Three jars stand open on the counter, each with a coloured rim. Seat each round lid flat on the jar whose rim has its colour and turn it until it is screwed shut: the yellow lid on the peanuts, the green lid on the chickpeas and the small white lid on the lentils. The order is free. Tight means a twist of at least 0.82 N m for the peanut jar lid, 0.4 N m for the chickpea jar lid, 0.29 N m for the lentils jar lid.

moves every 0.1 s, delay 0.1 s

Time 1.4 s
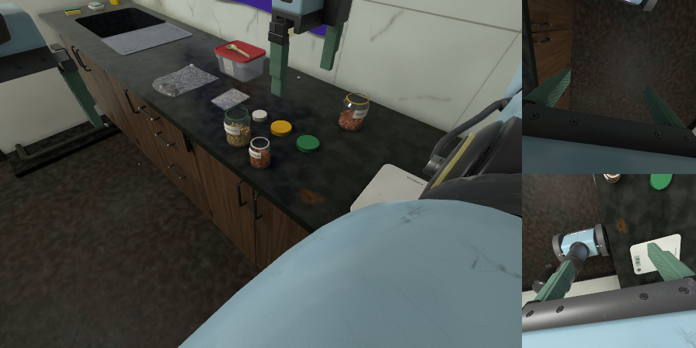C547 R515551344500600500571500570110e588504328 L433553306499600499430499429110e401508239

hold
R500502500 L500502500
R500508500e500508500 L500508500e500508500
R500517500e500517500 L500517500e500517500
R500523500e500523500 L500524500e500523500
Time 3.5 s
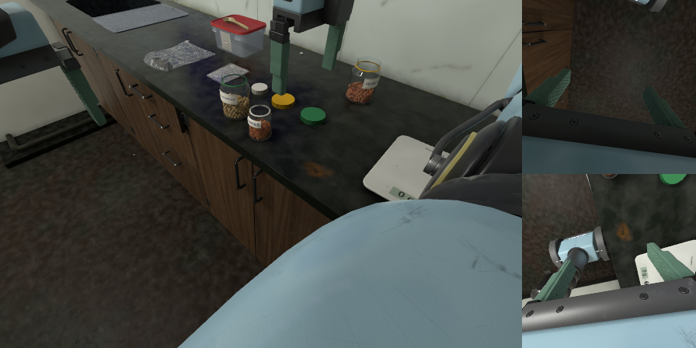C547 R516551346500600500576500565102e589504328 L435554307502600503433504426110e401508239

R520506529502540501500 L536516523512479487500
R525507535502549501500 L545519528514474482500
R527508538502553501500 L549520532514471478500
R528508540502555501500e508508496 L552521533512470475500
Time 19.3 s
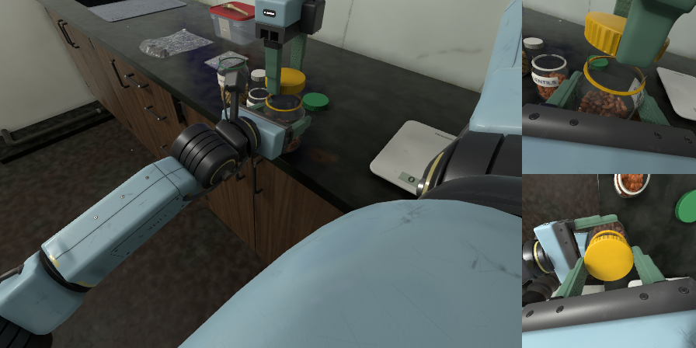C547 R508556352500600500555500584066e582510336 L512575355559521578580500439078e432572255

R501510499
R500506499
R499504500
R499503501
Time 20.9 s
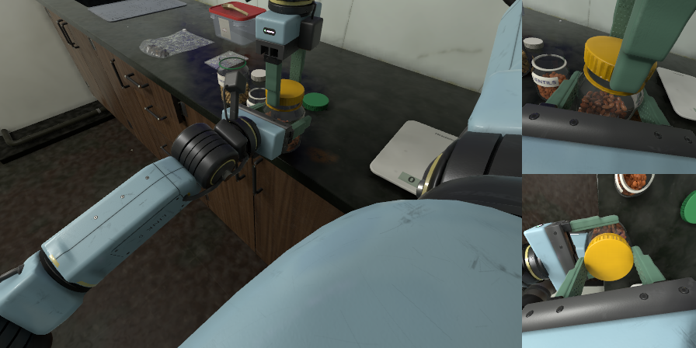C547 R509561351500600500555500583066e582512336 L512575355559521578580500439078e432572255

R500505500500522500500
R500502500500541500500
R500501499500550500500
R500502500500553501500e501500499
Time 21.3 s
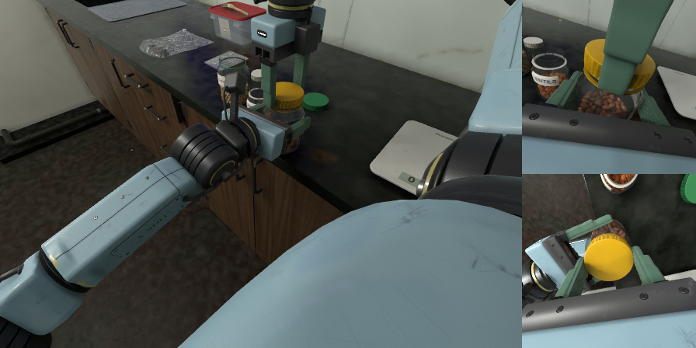C547 R509563351500600500578500563066e582511336 L512575355559521578579500439078e432572255

R499502500500553501500
R499502500500553500500
R499502500501553500500
R500502500501553500500e501499499
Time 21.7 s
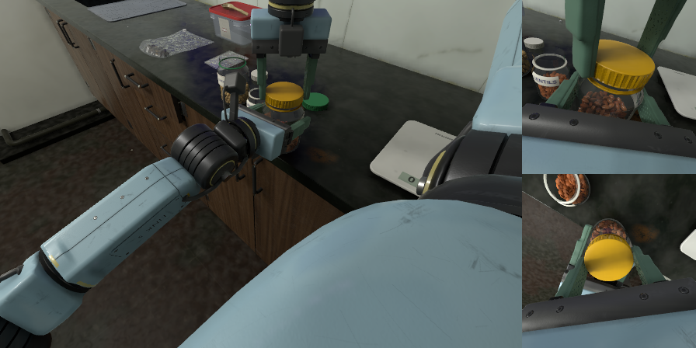C547 R509563351500600499600500491066e582509336 L512575355559521578579500439078e432573255

R500502500501553501500
R500502500501553500500
R499502500501552500500
R499502500501552500500
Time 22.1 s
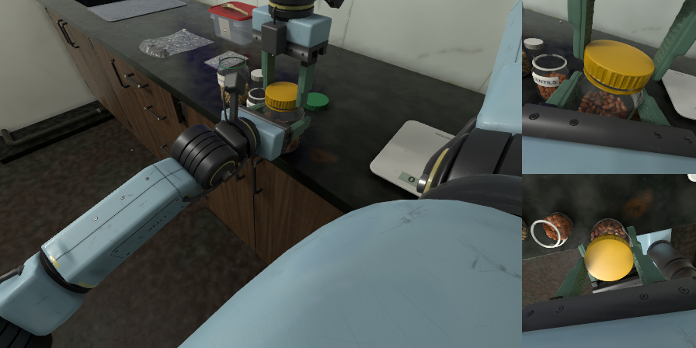C547 R509563351500600499564499423066e582508335 L512575355559520578579500439078e432573254

R500503501501553500500
R500502501501553500500
R500502500501553500500e500494497
R500502500501553500500
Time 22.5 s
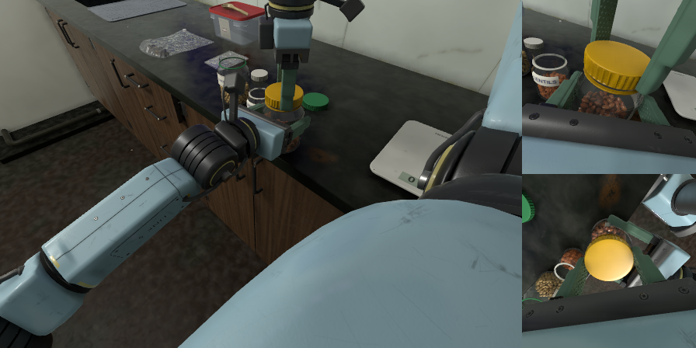C547 R509563351500600499493499400066e582504333 L512575355559520578579500439078e432573254

R500503500501553499500
R500502500501553499500
R500502500500553499500
R500502500500553500500e497489495
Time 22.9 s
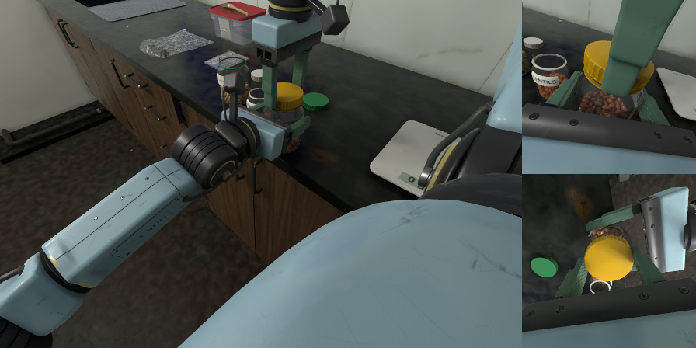C547 R509563351500600500425499434066e581500331 L512575355560520578579499439078e432573255

R500503500500553499500
R500503500500553499500
R500502499500553499500
R500502499500549499500e494486493
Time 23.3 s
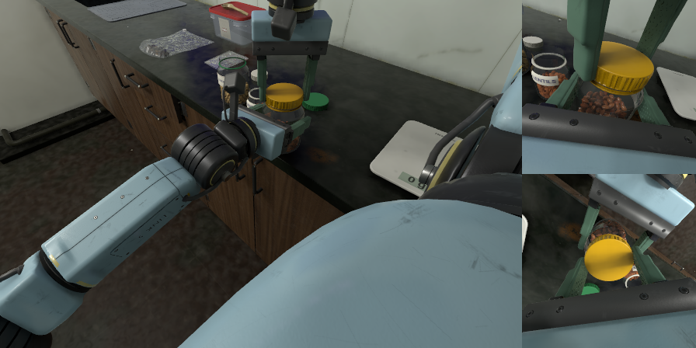C547 R509563351500600500400500506066e579494329 L512575355560521578579499439078e432572255

R500502500500532500500
R500503501500515500500
L499499501500498500490
L499498501500498501490
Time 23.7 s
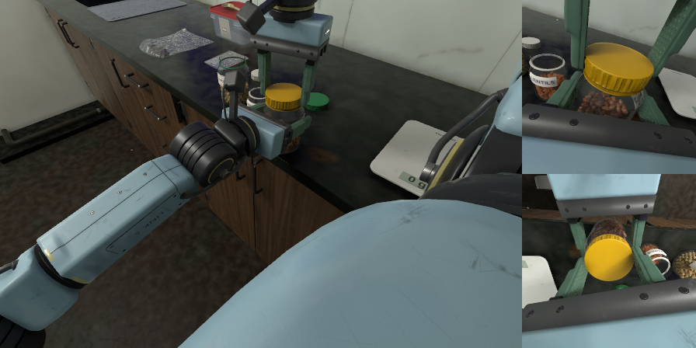C547 R509563351500600500412500548066e578491327 L512575354561521576578499438077e431571255

R500502501 L498498501500497501490
hold
hold
R500503501500511499500
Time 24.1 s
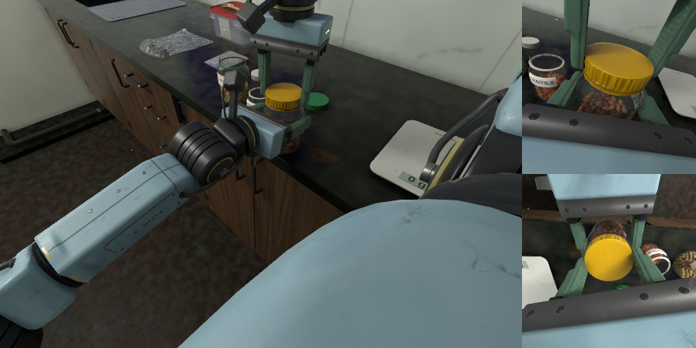C547 R509563351499600500412500548066e578491327 L512575354561521576578500437076e431570255

R500503501500518499500
R500503501501515500500
R501502501501509500500
R501503501
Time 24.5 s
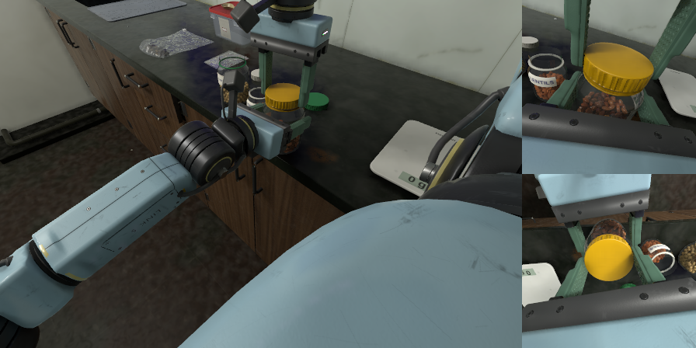C547 R509563351500600500418500558066e577489326 L512575354562521575577499436076e430569256

hold
R500503501500506499515 L498499501501496500500
hold
hold
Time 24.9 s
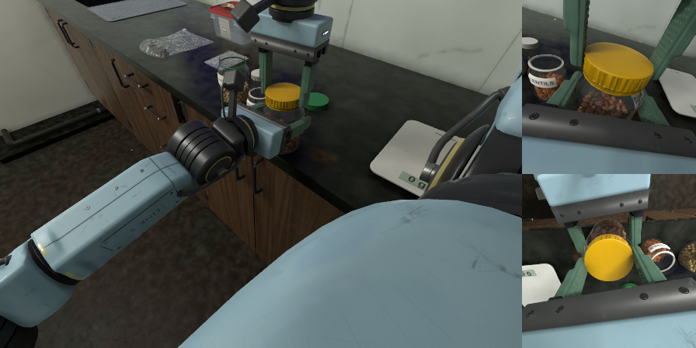C547 R509563351500600499419500559075e577489326 L512574354562520576578500437076e430570255

hold
R500500500501499500500
R500500500501490500500
R500499500500478500500
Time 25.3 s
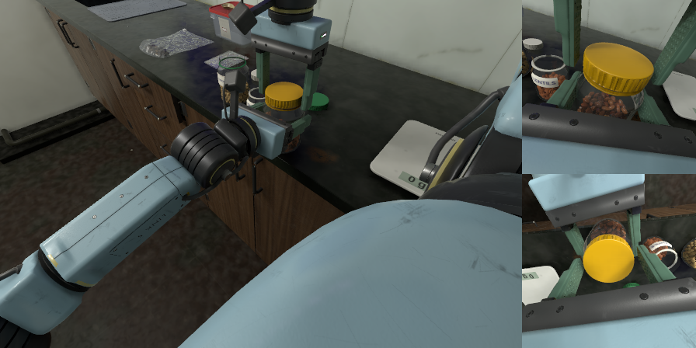C547 R509563351500600500421500561081e577489326 L512574354560520578579500439076e432572255

R500500500500462500500
R500500501501450501500
R500502500503446501500
R500503500506450501500
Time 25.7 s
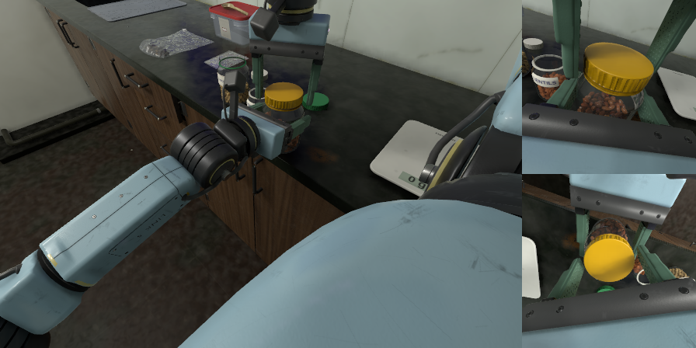C547 R509563351500600501401500514081e579494328 L512574354560521578579500439076e432572255

R499504500509466502500
R499503500510482503500
R499502500506493502500
R499500500502498501500
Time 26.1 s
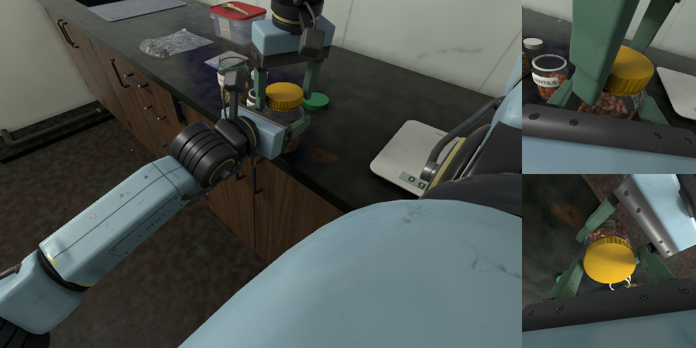C547 R509565351495599511408500461081e584500329 L512574355560521578579500439076e432572255

R500500500
hold
R501500500500500500460
R500499500500500500460
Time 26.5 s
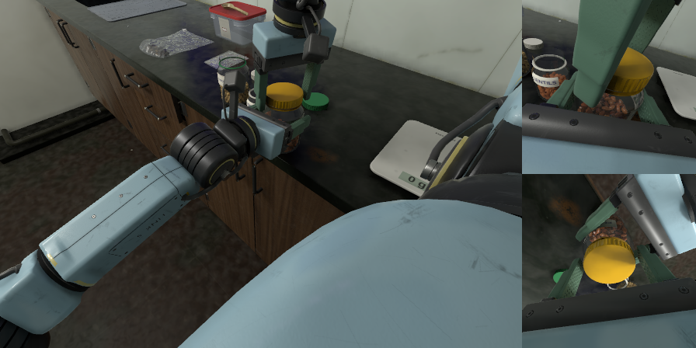C547 R508565351494599513409500460081e585500329 L512574355560521578579500439076e432572255

R500497499500500500460
R500497499500501500490 L500500500
R500498499500500500490
R500499500500500500490
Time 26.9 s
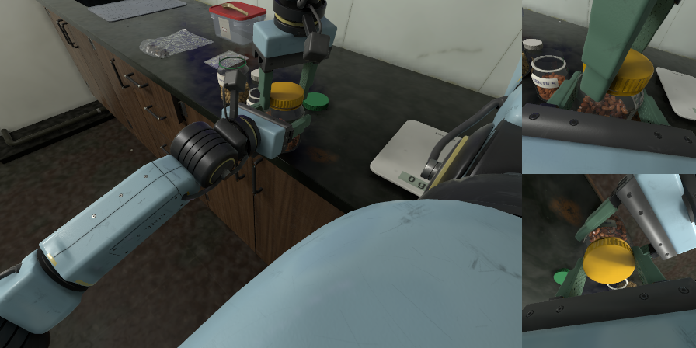C547 R509564351494599513408500460066e585500329 L512574354560520577579500439076e432572255

hold
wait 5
R500497499
hold
hold
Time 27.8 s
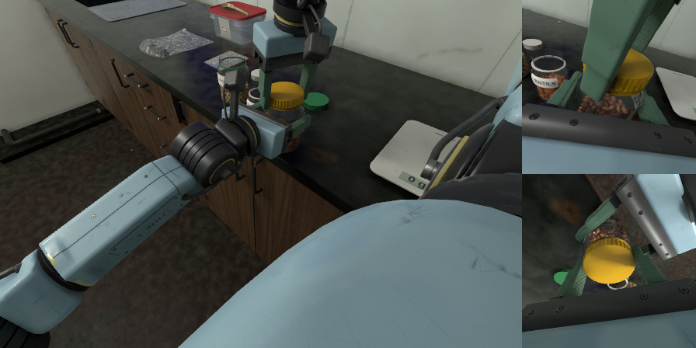C547 R509564351494599513408500460066e585500329 L512574354560520577579500439076e432572255

hold
L499502501499499500533
hold
hold
hold
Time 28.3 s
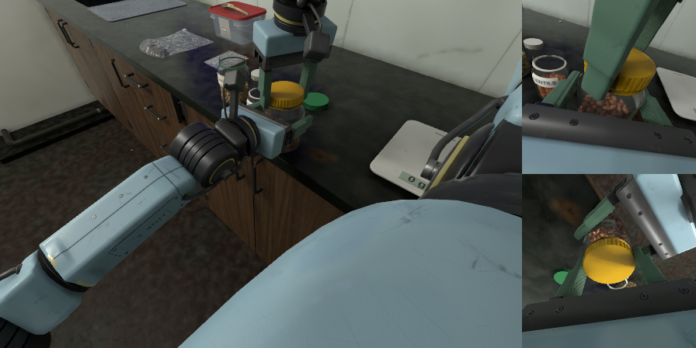C547 R509564351494599513408500460066e585500329 L512574355559521578580500439091e432572255

hold
hold
R500497500
R500492500
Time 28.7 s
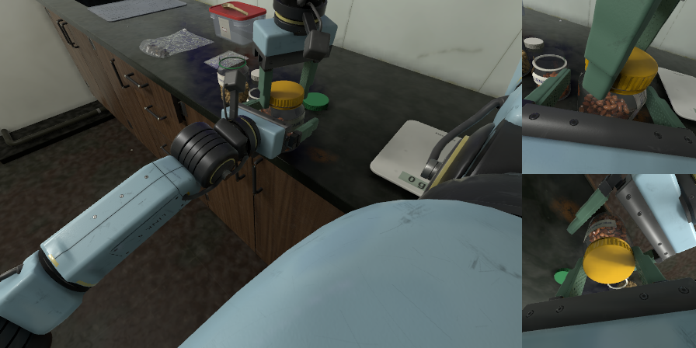C547 R509564351494599513408500460066e585500329 L512574355559521578580500439109e432572255

R500483500
R501473501e500494496
R503463503500501500500
R506456506500502500500
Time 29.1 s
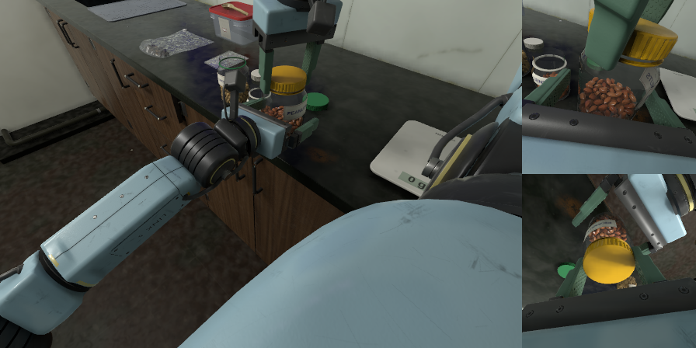C547 R509555351494599513408500460066e585498327 L512574355559521578580500439109e432572255

R509450510500502499500
R512446514500503499500
R517450519500504500500
R522457524500504500500
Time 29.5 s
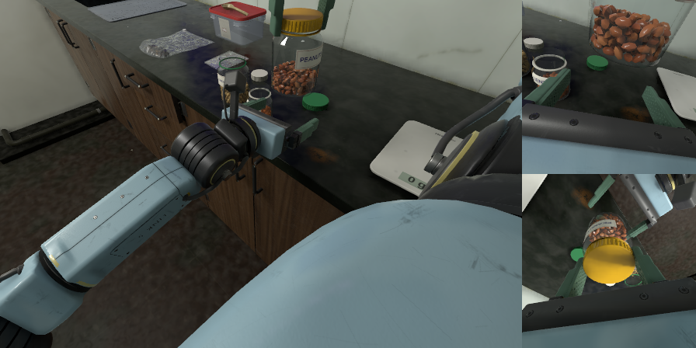C547 R513533356495599513407500464066e585492323 L512575355559521578580500439109e432572255

R528469531500504500500
R533482537500505500500
R537493543501505500500e504512507
R540498546501505500500
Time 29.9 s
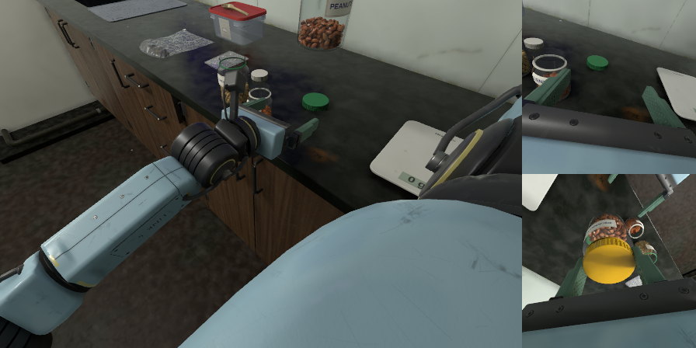C547 R526521370495599513405499470066e586491321 L512575355559521578580500439109e432572255

R541501546500504499500
R541501547500504499500
R541501547501505500500
R542501548501505500500
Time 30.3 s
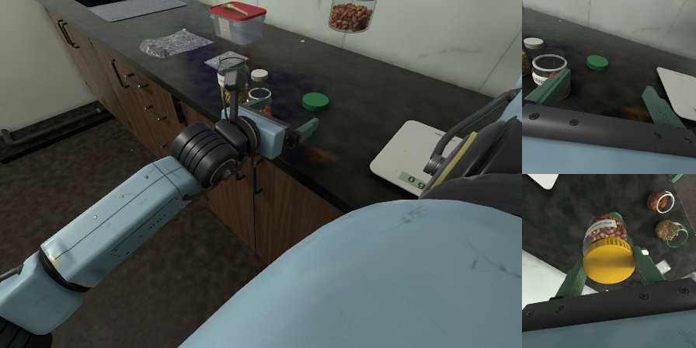C547 R544521390496599513403499476066e585495325 L512575355559521578580500439109e432572255

R541503546500504499500
R539506544500504499500
R534515539501505499500
R528528533501505499500
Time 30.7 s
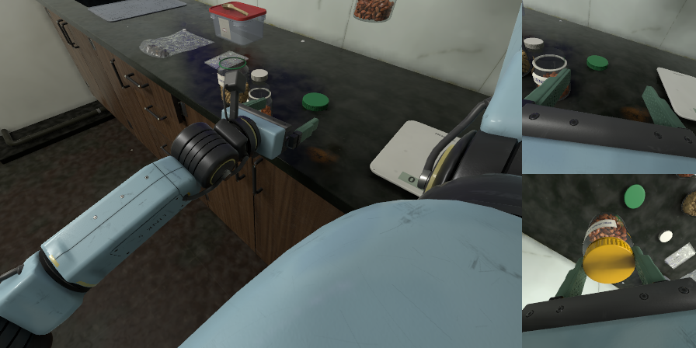C547 R561523409497599513402499482066e576495331 L512575355559521578580500439109e432572255

R522541525501505499500
R516553519501504500500
R512558514500504500500
R510558512500504500500
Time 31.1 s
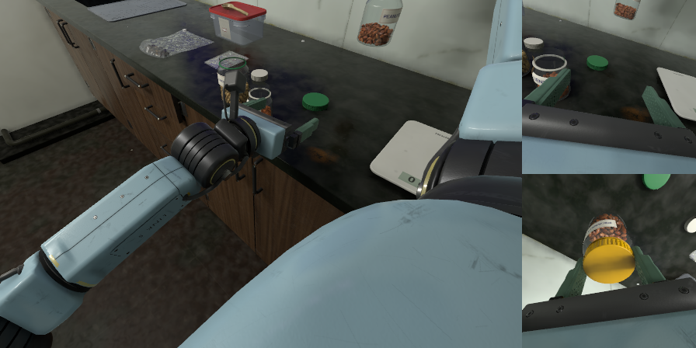C547 R570542419498599514401500489066e573503338 L512575355559521578580500439109e432572255

R508552510500504500500
R507544507500503500500
R504533504500502500500
R502522502e504512502
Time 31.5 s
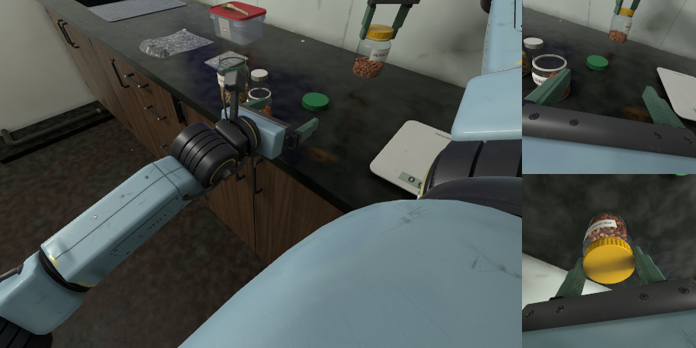C547 R574563422499599514400500494066e576512340 L512575355559521578580500439109e432572255

R501513501
R500507500
R500503500
hold
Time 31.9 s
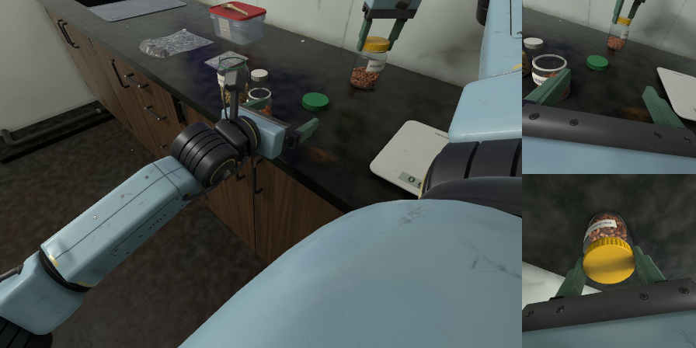C547 R574569423499599514400500494066e577516340 L512575355559521578580500439109e432572255

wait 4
R499500500
hold
hold
hold
R500500500500500500518
hold
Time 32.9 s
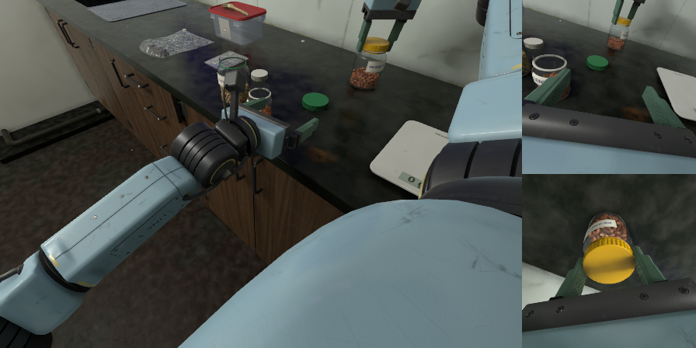C547 R574569423499599514400500494066e577516341 L512575355559521578580500439109e432572255

hold
hold
R500497499
R500492499
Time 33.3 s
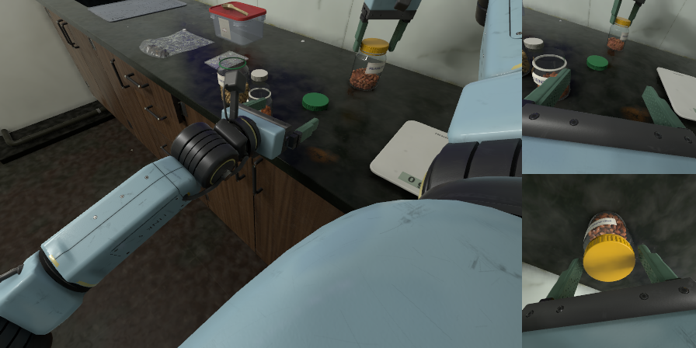C547 R574569423499599514400500494084e577516341 L512575355559521578580500439109e432572255

R496487497500496499500
R487483492500490498500
R475483485499480498500
R462488478498469497500
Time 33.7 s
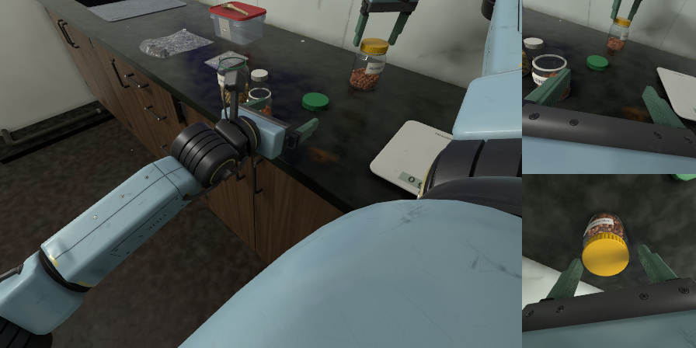C547 R571564421499599514401501487084e578513339 L512575355559521578580500439109e432572255

R453495472498461495500
R447498468498457495500
R446499467498455496500e502497498
R445500467497454496500e495496501
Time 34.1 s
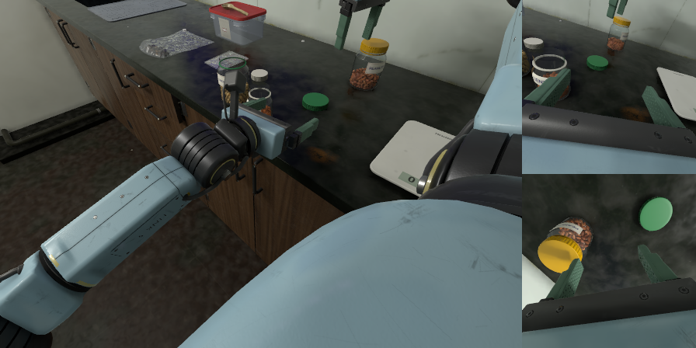C547 R552561410500599510422506438084e582510336 L512575355559521578580500439109e432572255

R445501467497454497500
R444501467497454498500 L500500500
R444500467497454498500
R444501467497454498500
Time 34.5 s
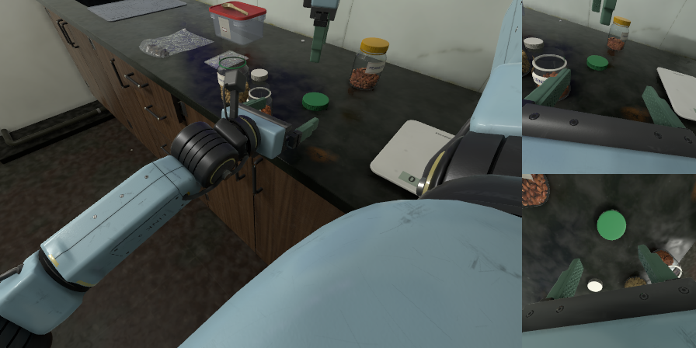C547 R528561396500600506479506402084e578507337 L512574355559521578580500439109e432572255

R446501469497456499500
R450501472496459500500
R459501477497467500500
R472501484498477500500
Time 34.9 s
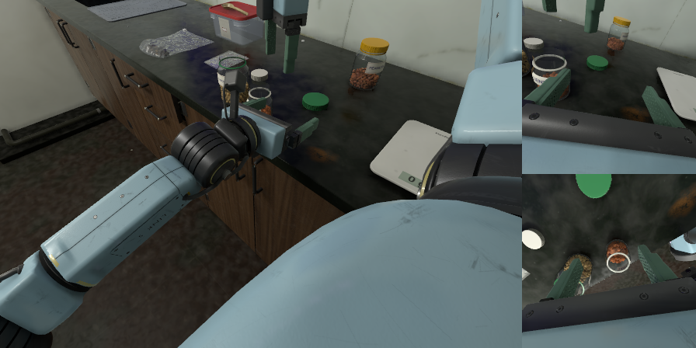C547 R505561383500600502544502410084e567500339 L512574355559521578580500439109e432572255

R484500491499487501500
hold
hold
hold
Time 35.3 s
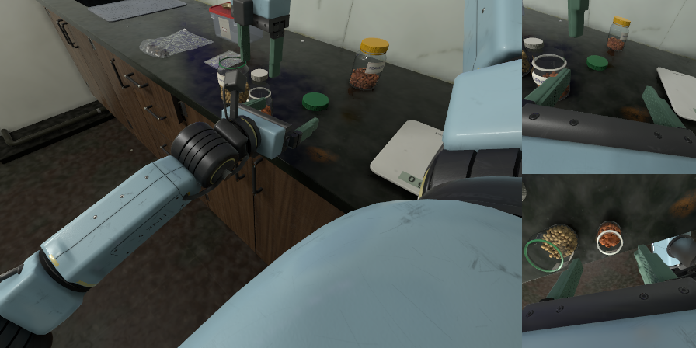C547 R497561378500600500563500422084e562499340 L512574355559521578580500439109e432572255

R500500500
R500501500500500500487
R500505500
R501511500
R501519500
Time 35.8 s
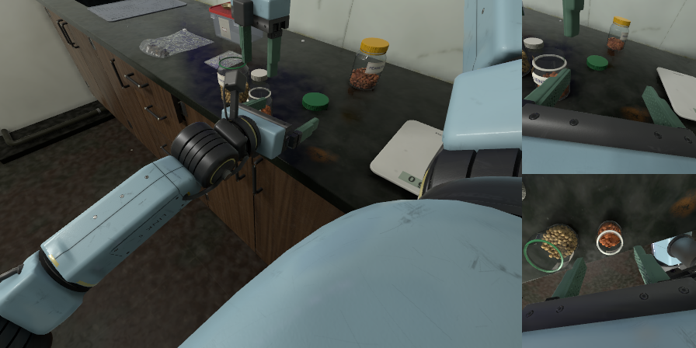C547 R497562378500600500563500422071e562499340 L512574355559521578580500439109e432572255

R501523499e502511505
R500522500
R500519500
R500513500
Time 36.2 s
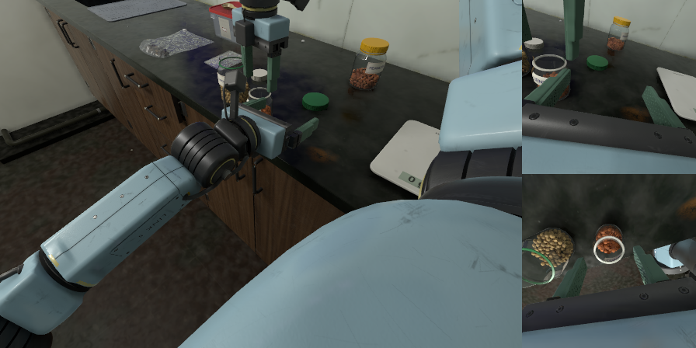C547 R498571378500600500563500422071e562503342 L512574355559521578580500439109e432572255

R500508500
R500503500
hold
hold
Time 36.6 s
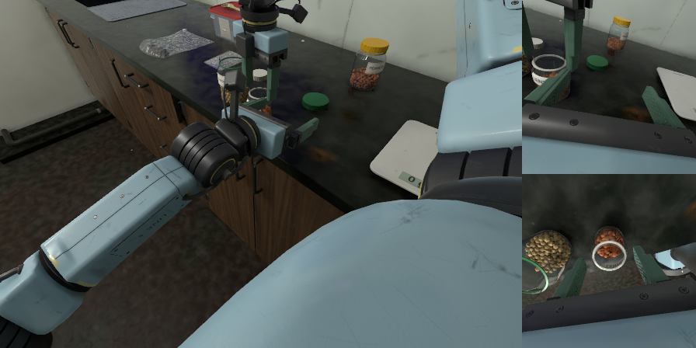C547 R498575378500600500563500422071e562504342 L512574355559521578580500439109e432572255

R500500500500500500460 L500500500500500500486
R500500500500500500460
R500500500500500500460
R500500500500500500460
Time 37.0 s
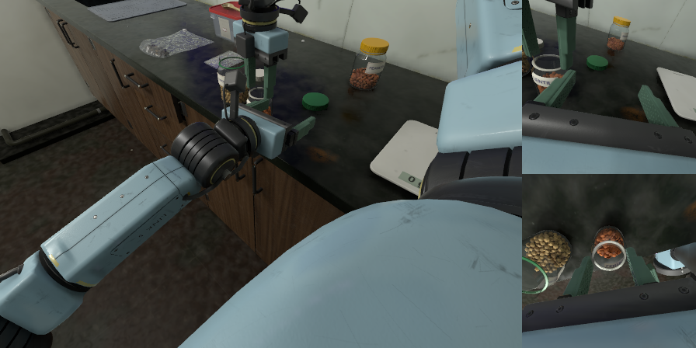C547 R498575378500600500563500422044e562504342 L512574355559521578580500439095e432572255

R500500500500500500490
R500500500500500500490
R500497500500500500490
R501492500
R502482499
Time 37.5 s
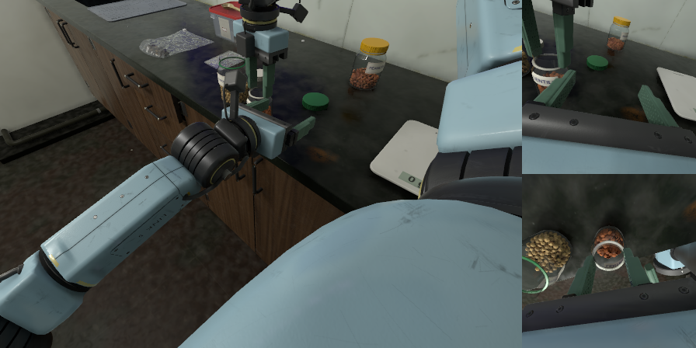C547 R498574378500600500563500422043e562504342 L512574355559521578580500439095e432572255

R504471497
R507460494
R510451491
R514452487
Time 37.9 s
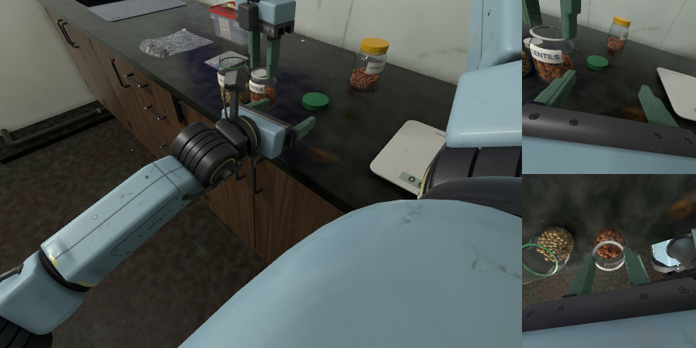C547 R500560376500600500563501422043e565500340 L512574355559521578580500439095e432572255

R519462483
R523481480
R525503478e530519495
R522522479
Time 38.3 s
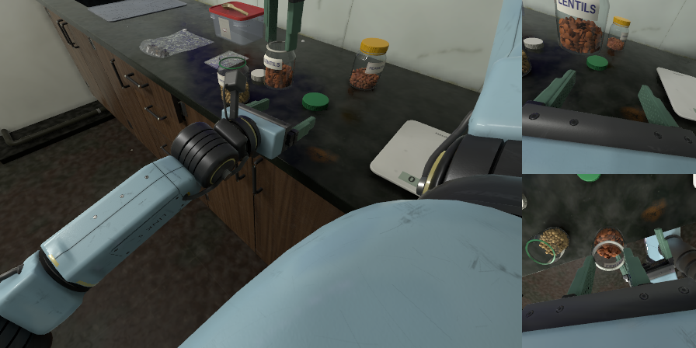C547 R508547368500600501563501422043e574498335 L512574355559521578580500439095e432572255

R515535481
R507535481
R498528480
R492517480
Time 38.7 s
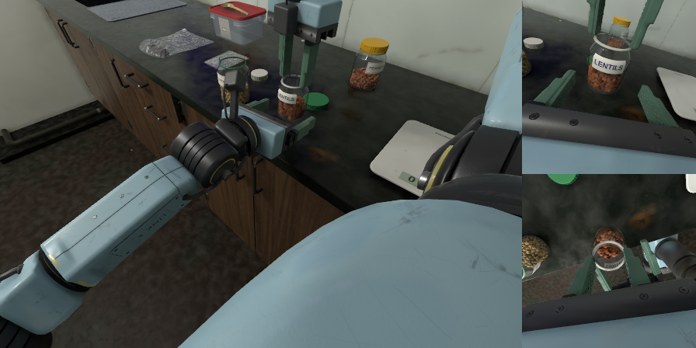C547 R514561360500600500563500422043e584510334 L512574355559521578580500439095e432572255

R489509481
R489503484
R492501489
R495500494
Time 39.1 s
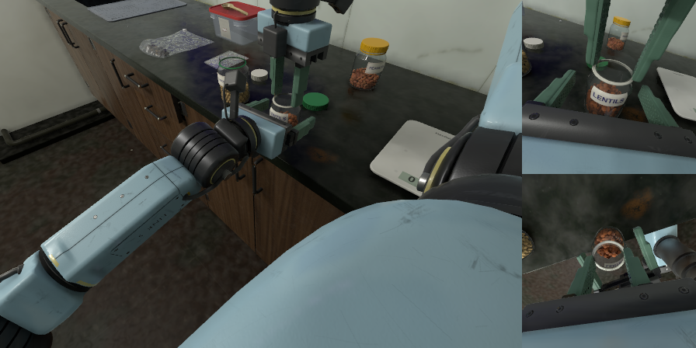C547 R510564352500600500563500422043e583509335 L512574355559521578580500439095e432572255

hold
hold
hold
hold
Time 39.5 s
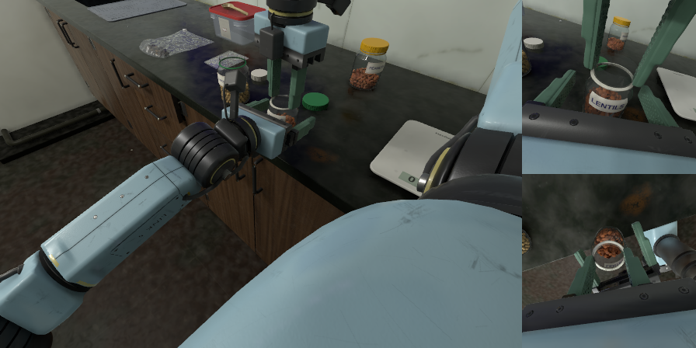C547 R509564351500600500563500422043e582508335 L512574355559521578580500439095e432572255

hold
L500501500500500500460
L500502501500500500460
L500502501500500500460
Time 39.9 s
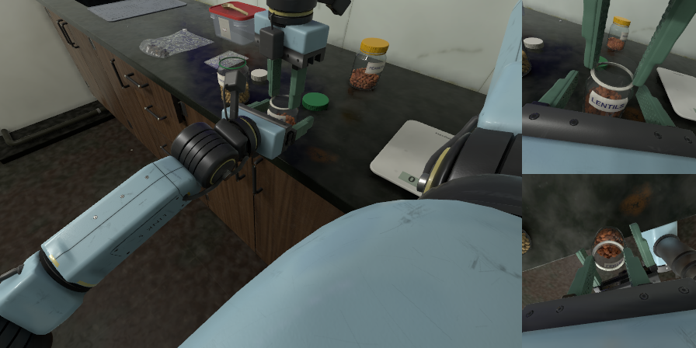C547 R509564352500600500563500422043e582508335 L512575355559521578580500439081e432572255

L500501500500501500460
L500500499500501500460
R500500500500499500500 L500500500500500500490
L500500500500500500490
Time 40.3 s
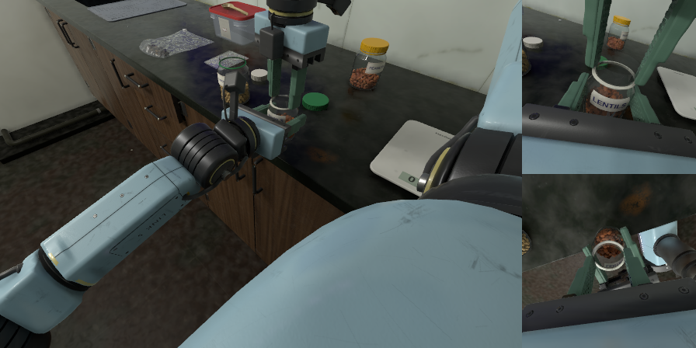C547 R509564351500600500562500422043e582508335 L512575355560521578579500439059e432572255

L500500500500500500490
hold
hold
R500500500500500500528
hold
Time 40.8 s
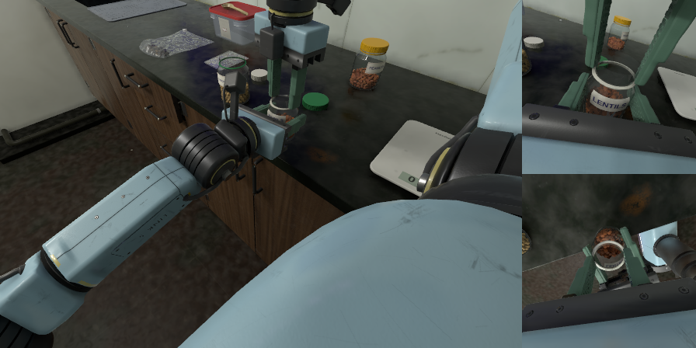C547 R509564352500600500563500422043e582508335 L512575355559521578580500440059e432573255

hold
hold
R500499500
R500494500
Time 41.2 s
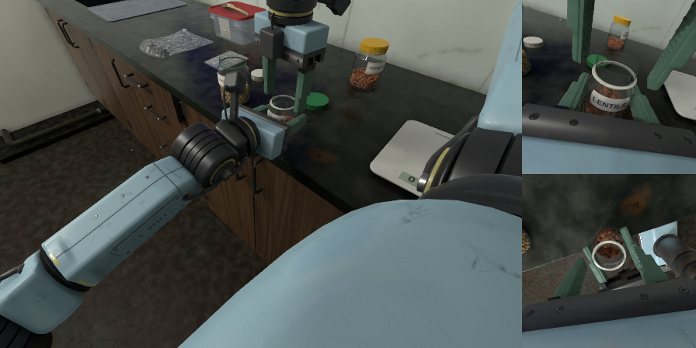C547 R509564352500600500563500422071e582508335 L512575355559521578579500439059e432572255

R501486500
R506477502
R511469506
R519467509
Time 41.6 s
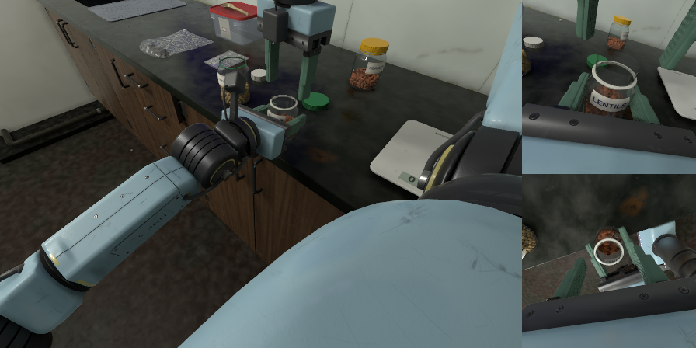C547 R510557352500600500563500422071e583506334 L512575355559521578579500439059e432572255

R525467512e513510496
R527470513
R526473513e509503494
R520480509e507496492
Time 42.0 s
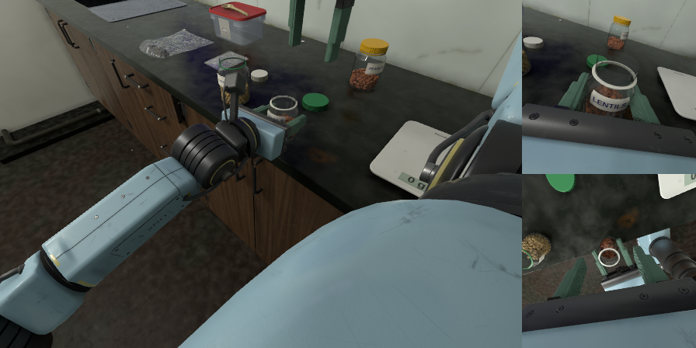C547 R521543357499600500563500422071e588510332 L512575355559521578579500439059e432572255

R512487505e504492493
R506494503e501493496
hold
hold
